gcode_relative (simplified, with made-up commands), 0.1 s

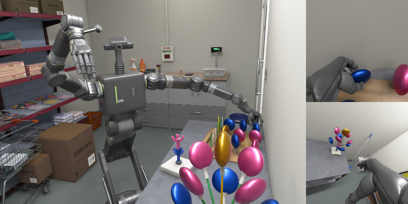R 518 -321 1409, -1 0 -100, 100 0 -1, 96, tips 15 -12 123, 21 106 124, 4 106 125, -13 107 122, -28 104 102. L 451 765 902, 30 -16 -94, -48 -88 0, 33, tips 16 -23 125, 21 -72 126, 4 -71 126, -10 -40 66, -21 -39 60. Base. Camera 1467 -534 1547, -85 44 -28, 47 88 -6

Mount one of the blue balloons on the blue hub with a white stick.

T2 G91 G1 X0.0 Y0.0 Z0.0 A0.0 B0.0 C0.0 S15.9
T2 M100 (thumb) 0.1 -2.5 -0.3
T2 M100 (index) -0.3 1.9 -0.4
T2 M100 (middle) 0.1 1.6 0.1
